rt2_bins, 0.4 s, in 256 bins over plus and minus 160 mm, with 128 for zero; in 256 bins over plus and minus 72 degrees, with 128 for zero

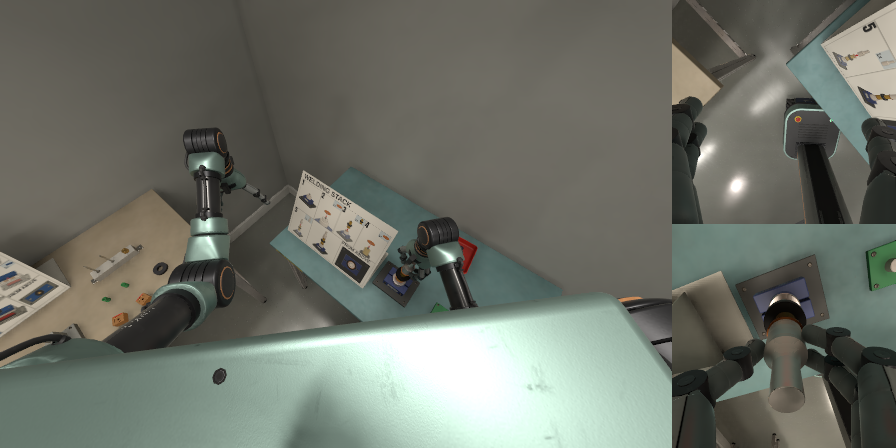R 339 -276 196, 0 0 -100, -89 -47 0, 29, tips 0 -24 145, 12 22 146, -12 23 147. L 573 239 311, 0 0 -100, 0 -100 0, 126, tips 0 75 145, 12 -74 147, -12 -74 147. Base. Camera 120 -8 901, 50 -6 -86, -12 -99 0

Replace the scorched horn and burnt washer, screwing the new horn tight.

0 127 128 128 128 128 212 188 128 127 128 128 129 128 128 129 128 128 128 128 128 128 128 0 128 128 128 128 128 128 128 128 128 128 128 128
